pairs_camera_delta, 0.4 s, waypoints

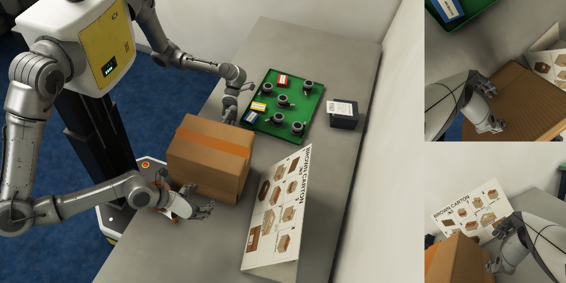R -31 179 1105, 51 -19 84, 65 72 -23, 59, tips 13 14 134, 25 89 136, 6 88 135, -11 89 132. L 52 -53 1358, -35 75 -55, -9 -62 -78, 59, tips 12 -13 134, 25 -88 135, 6 -89 135, -11 -89 131. Base. Camera 1992, -1 -60 -80

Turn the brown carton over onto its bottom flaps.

R: position x=-48 y=-10 z=+54 rotation rx=+20.1 ry=-9.4 rz=+19.4 grip=+1 thumb thumb_x=+0 thumb_y=+0 thumb_z=+0 middle middle_x=+0 middle_y=-1 middle_z=+0 ring ring_x=+0 ring_y=+0 ring_z=+0 | L: position x=+0 y=+0 z=+0 grip=+1 thumb thumb_x=+0 thumb_y=+0 thumb_z=+0 index index_x=+0 index_y=+0 index_z=+0 middle middle_x=+0 middle_y=+0 middle_z=-1 ring ring_x=+0 ring_y=+0 ring_z=+0 | base forward=+0 left=+0 turn_left=+0.0
